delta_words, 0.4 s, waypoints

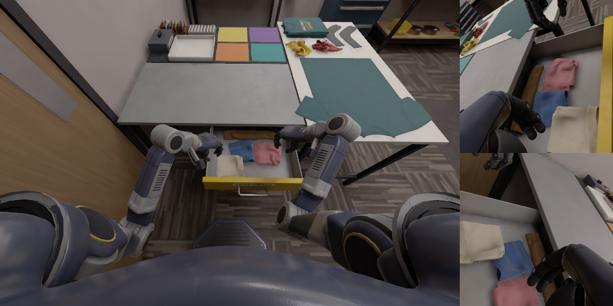R 221 558 345, -1 100 1, -76 -1 65, 27, tips 15 26 124, 23 68 126, 6 68 125, -10 40 66, -22 39 59. L -70 558 307, 0 100 0, -77 0 -64, 27, tips 15 -26 124, 23 -68 126, 6 -68 126, -10 -40 66, -22 -39 60. Base. Head 0 60. Camera 1431, 0 87 50, 100 0 0

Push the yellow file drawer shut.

R left 44 down 54 near 127 tipaway 13 cw 21 tipleft 9 open 8t500496500i500503500m500504500r500500500l500500500 L left 53 up 13 near 36 tipaway 5 ccw 13 tipright 5 open 1m500500500r500500500l500500500 B500500500 E501500
